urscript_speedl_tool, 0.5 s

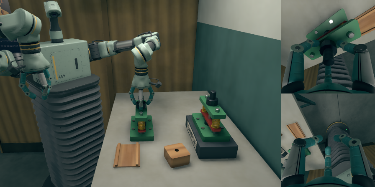R -362 273 680, 1 100 0, -71 1 71, 35, tips 0 -26 146, 22 13 147, -22 13 146. L -7 419 889, -2 100 2, -5 2 -100, 53, tips 0 35 146, 30 -17 146, -30 -17 146. Base. Camera 563, -1 38 92, 100 3 0

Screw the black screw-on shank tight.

speedl(in_tool([0.000, 0.000, 0.000, 0.00, 0.00, 0.00]), a=5) # right
rq_move(192) # right
set_thumb([0.000, 0.000, 0.000]) # right
set_index([0.000, 0.000, 0.000]) # right
set_middle([0.000, 0.000, 0.000]) # right
speedl(in_tool([0.000, 0.000, 0.000, -0.05, -0.03, -1.98]), a=5) # left
rq_move(158) # left
set_thumb([0.000, 0.000, 0.000]) # left
set_index([0.000, 0.000, 0.000]) # left
set_middle([0.000, 0.000, 0.000]) # left
set_base([0.000, 0.000, 0.000])
